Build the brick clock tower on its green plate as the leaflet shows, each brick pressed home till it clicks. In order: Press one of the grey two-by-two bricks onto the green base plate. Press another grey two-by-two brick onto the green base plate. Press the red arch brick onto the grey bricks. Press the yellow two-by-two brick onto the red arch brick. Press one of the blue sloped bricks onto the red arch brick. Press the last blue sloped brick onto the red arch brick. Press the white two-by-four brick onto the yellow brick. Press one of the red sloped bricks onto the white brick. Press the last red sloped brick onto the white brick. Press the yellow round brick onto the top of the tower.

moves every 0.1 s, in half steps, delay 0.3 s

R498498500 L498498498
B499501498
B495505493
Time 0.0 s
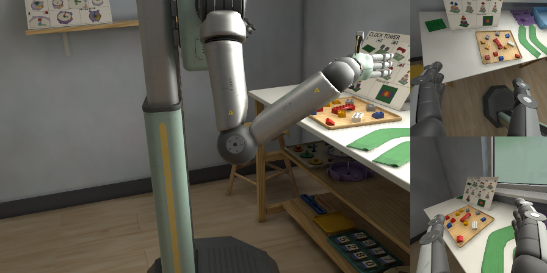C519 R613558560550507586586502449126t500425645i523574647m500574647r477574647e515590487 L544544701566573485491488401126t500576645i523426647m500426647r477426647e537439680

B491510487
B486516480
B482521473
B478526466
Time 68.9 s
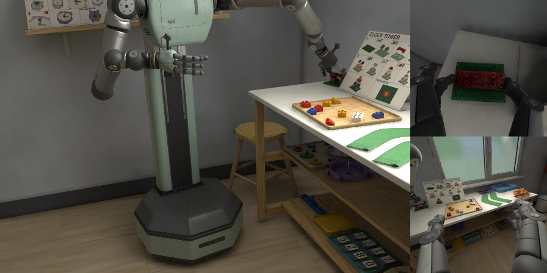C519 R494558613599507489489502401126t500425645i523574647m500574647r477574647e387590674 L659611768557575533543506410088t500556645i523420644m500450647r477418644e588512687

Lr500504502
hold
L500498502498500500500
L502500504498500502500e509492509
L504504504498500504500
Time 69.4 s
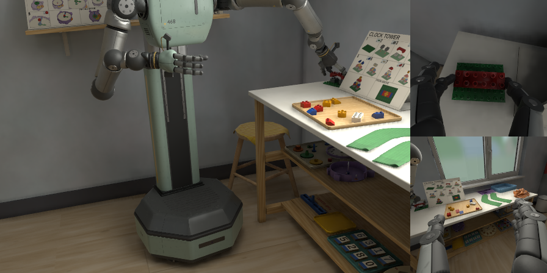C519 R494558613599507489489502401126t500425645i523574647m500574647r477574647e387590674 L659610768557576533543506410088t500556645i523422645m500450647r477421644e588512687

L502506504
L500504504498500500500
L496502502
L494500499
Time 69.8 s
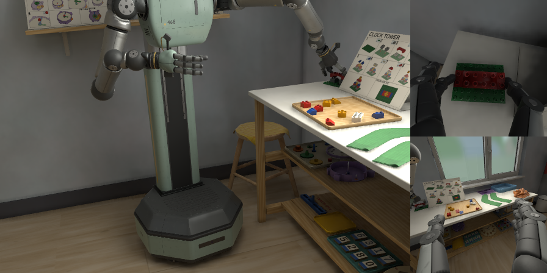C519 R494558613599507489489502401126t500425645i523574647m500574647r477574647e387590674 L660611768556577531543506410088t500556645i523422645m500450647r477422645e589511689

L496500498
L500502498
L502506500
L502514502
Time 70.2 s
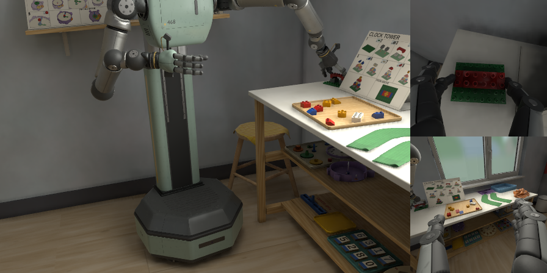C519 R494558613599507489489502401126t500425645i523574647m500574647r477574647e387590674 L660611768556577531543505410088t500556645i523422645m500450647r477422645e590511690

L500526502
L498532502
L498528502
hold
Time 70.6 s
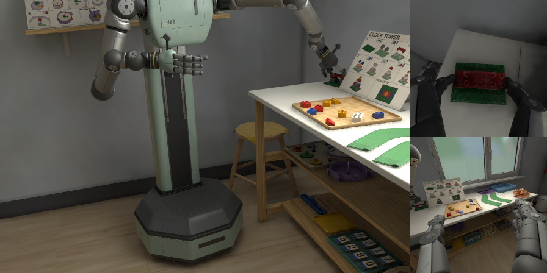C519 R493558613599507489489502401126t500425645i523574647m500574647r477574647e387590674 L660612768556577531543505410088t500556645i523422645m500450646r477422645e590512690

hold
L498516500t500475499m500537494
L498506502t500496501m500507501
L498502502t500501500m500500501
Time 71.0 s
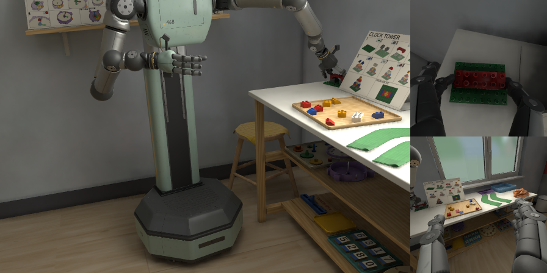C519 R493558613599507489489502401126t500425645i523574647m500574647r477574647e387590674 L660613768557576531543505410088t500556645i523422645m500450646r477422645e590514690

L498498502
Lt500501500m500500501
L498494502m500501500
L498488502t500503501m500497500
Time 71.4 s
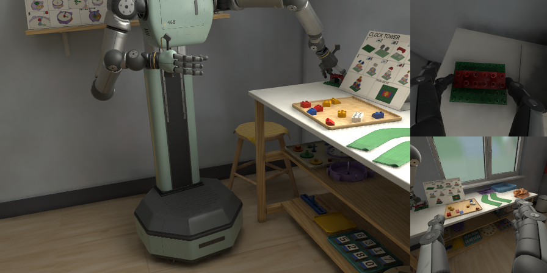C519 R494558613599507489489502401126t500425645i523574647m500574647r477574647e387590674 L660613768556577531543505410093t500558645i523422645m500448647r477422645e590513689

L498480500t500508500i500489494m500490499r500489494
L498474500t500509500i500484491m500489499r500486492
L500472502t500505500i500483490m500493500r500486492e502476500
L498482504t500501500i500485490r500487491e502482502
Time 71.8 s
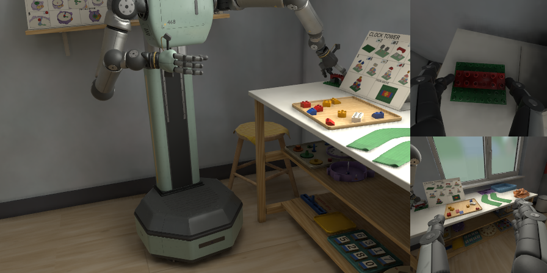C519 R494558613599507489489502401126t500425645i523574647m500574647r477574647e387590674 L660611768556577531543505410097t500560645i523422645m500446647r477422645e590512689

L498492502t500498500i500490492r500489492e500496498
Li500493494r500491493
Lt500498500
Lt500501500i500497498m500501500r500496497
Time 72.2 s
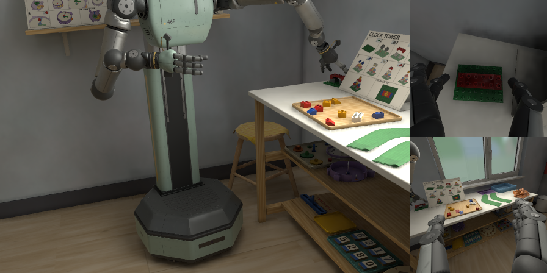C519 R494558613599507489489502401126t500425645i523574647m500574647r477574647e387590674 L660607768556577531543505410112t500566645i523403634m500437647r477406636e590508689

L488496499500502500500t500497500m500505500
L477496491500506500500t500494500m500508500
L458496481500512500500t500490500m500511500
L439496469500518500500t500490500m500511500
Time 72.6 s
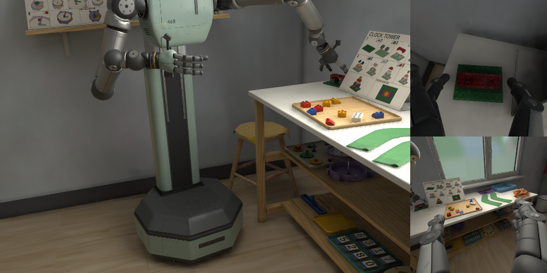C519 R494558613599507489489502401126t500425645i523574647m500574647r477574647e387590674 L660607768556577531543505410110t500565645i523397629m500438647r477398629e589508689

L422494454500522498500t500492500m500512500e462492458
L414494441498522498500t500493500m500512500e453488453
L417494431498520500500t500494500m500512500e443488448
L421496425500520500500t500493500m500512500e433486447
